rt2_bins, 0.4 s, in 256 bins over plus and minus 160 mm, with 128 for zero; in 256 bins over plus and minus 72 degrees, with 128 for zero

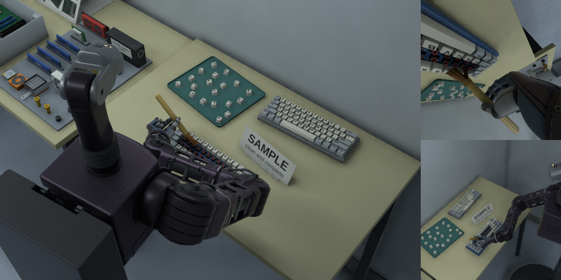R 456 149 115, 100 1 0, -1 73 -69, 10, tips 14 28 104, 19 51 105, 5 50 104, -9 36 47, -18 35 43. Base. Camera -360 -508 1260, 54 36 -76, 53 -85 -2

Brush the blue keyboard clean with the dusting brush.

0 118 63 128 128 128 128 255 127 126 129 128 128 128 128 129 129 128 128 128 128 128 128 128 128 128
